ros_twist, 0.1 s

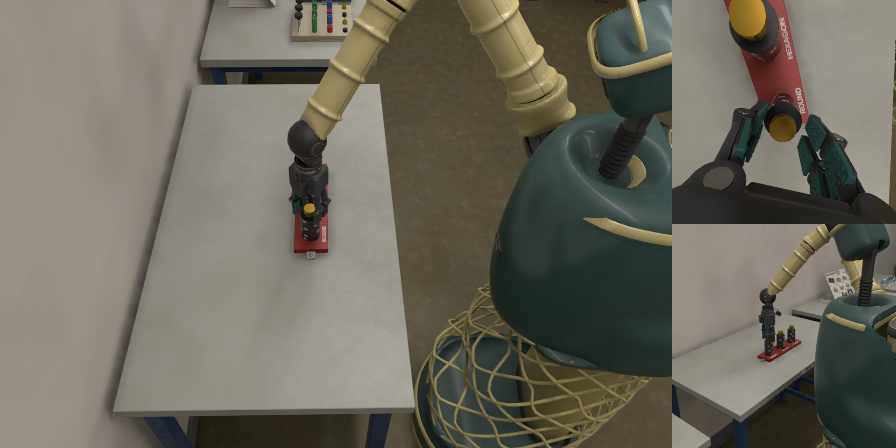R 641 -122 124, 0 0 -100, -90 44 0, 50. Base. Camera 509 769 1153, 5 -64 -77, -100 -8 1

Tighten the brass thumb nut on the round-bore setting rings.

twist: {linear: {x: 0.001, y: 0.001, z: 0.117}, angular: {x: 0.00, y: 0.00, z: 0.00}}
gripper: {position: 0.050}
cmd_vel: {linear: {x: 0.000, y: 0.000}, angular: {z: 0.00}}
